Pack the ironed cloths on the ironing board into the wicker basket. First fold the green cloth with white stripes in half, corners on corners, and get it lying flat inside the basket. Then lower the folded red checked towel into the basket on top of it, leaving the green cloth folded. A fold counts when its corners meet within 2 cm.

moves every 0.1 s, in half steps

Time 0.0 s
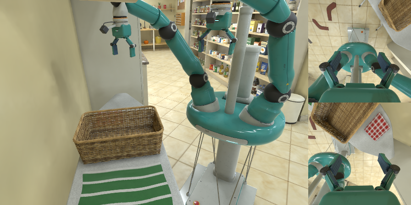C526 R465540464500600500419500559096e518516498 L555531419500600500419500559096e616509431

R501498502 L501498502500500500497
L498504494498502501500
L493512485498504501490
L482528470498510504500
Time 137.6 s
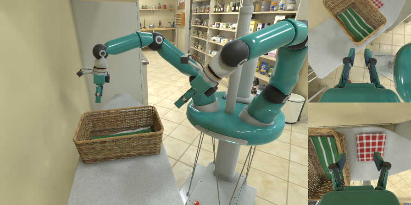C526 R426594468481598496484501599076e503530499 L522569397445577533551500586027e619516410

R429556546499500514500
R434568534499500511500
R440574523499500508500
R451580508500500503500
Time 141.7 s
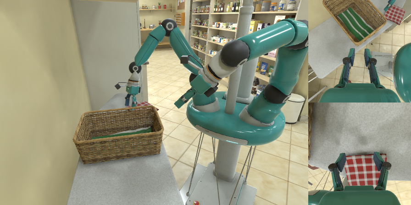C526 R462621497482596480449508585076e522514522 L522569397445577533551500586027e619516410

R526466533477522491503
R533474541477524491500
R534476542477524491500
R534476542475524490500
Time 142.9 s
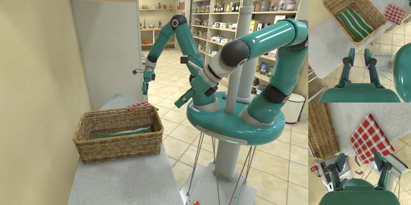C526 R484610521476576440505563578079e535510530 L522569397445577533552500586027e619516410

R537520521475524490500
R537522521477522491500
R537520521477522491500
R535520520477524491500
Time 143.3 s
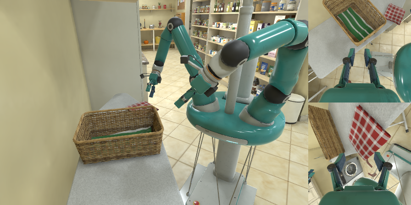C526 R492615526469566431522575562079e532514537 L522569397445577533552500586027e619516410

R533524519477524491500
R526536515477522491500
R516546510479520491500
R507554505482518492500
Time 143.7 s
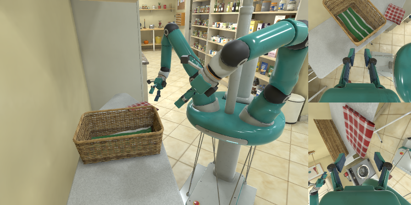C526 R498623529460555427536583543079e527522549 L522569397445577533552500586027e619516410

R503554500485514495500
R500542500489510496500
R501526502495508497500
R501512502497504497500
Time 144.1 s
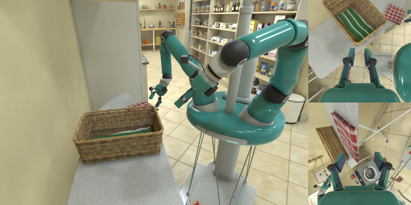C526 R498632529455550426542585531079e523533558 L522569398445577533551500586027e619516410

hold
hold
hold
R498498494
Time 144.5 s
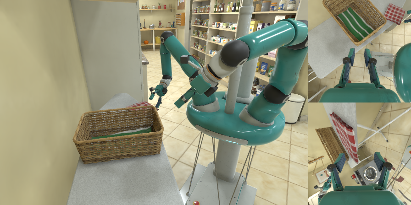C526 R498633529456550425543585531079e523533559 L522569397445577533551500586027e619516410

R494498487
R489498475
R485496468
R484496463
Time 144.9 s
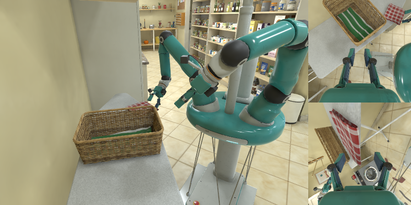C526 R495633523456550425543585531079e521533557 L522569397445577533551500586027e619516410

R484496463500502500487
R488496474
R494494484500500500468
R496492493
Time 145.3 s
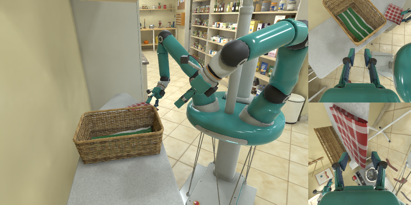C526 R493632518455550426544585531059e519532553 L522569397445577533551500586027e619516410

R497490497500500500463
R499488498
R497488497500500500472
R496488495
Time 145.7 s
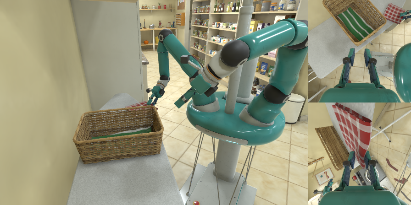C526 R492630517455550426544585531025e520530552 L522568397445577533551500586027e619516410

R495488497500500500490
R496492498500500500490
R496494498500500500490
R499496498502500499491
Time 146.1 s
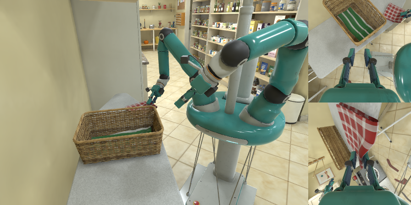C526 R491628517455549426543585531018e520528550 L522569397445577533551500586027e619516410

R499494498502500499491
R499486498500500500492
R496470498500500500492
R495458497500500500492
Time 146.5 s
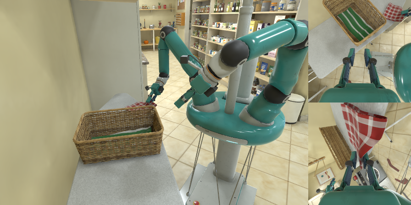C526 R491624516455550426543585531016e522525548 L522569397445577533551500586027e619516410

R496454495
R497464497
R497476500
R497488500
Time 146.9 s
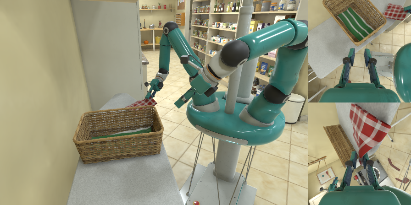C526 R490617516455550426543585531016e526519542 L522569397445577533551500586027e619516410

hold
hold
hold
hold
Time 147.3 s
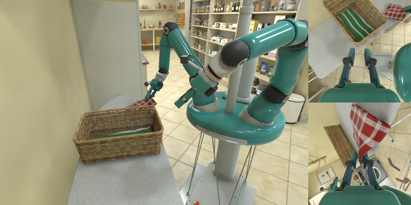C526 R490617516455550426543585531016e526519542 L522569397445577533551500586027e619516410

hold
hold
hold
R495484497500500497500
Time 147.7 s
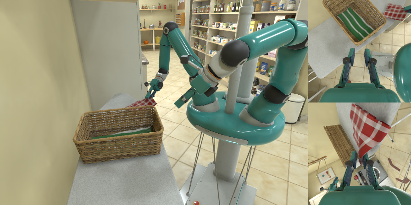C526 R490617516455550426543585530016e526519542 L522569397445577533551500586027e619516410

R489466494503502495500
R483440486506506492500
R477418480506508489500
R472404477507508486500
